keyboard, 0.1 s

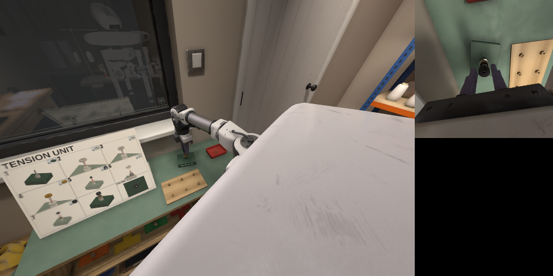R -120 516 546, 0 100 0, 55 0 -84, 31. Base. Camera 609, 0 62 78, 100 0 0

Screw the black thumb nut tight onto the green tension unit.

> q12 x1
